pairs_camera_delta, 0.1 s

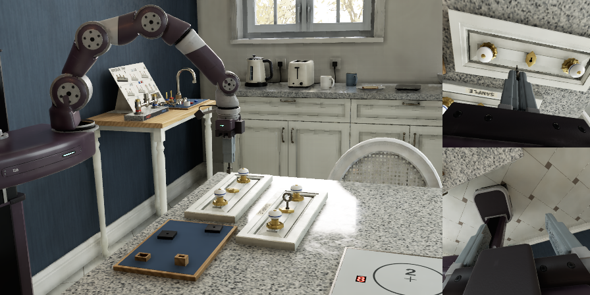R -474 46 995, 3 97 24, -50 22 -83, 94. L 24 31 1615, 2 97 24, 35 -23 91, 4. Base. Camera 551, -3 -97 -24

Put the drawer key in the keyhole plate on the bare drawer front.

R: position x=+0 y=+0 z=+0 rotation rx=+0.0 ry=+0.0 rz=+0.1 | L: position x=+11 y=+20 z=+40 rotation rx=+0.4 ry=+0.0 rz=-0.2 grip=-4 | base forward=+0 left=+0 turn_left=+0.0
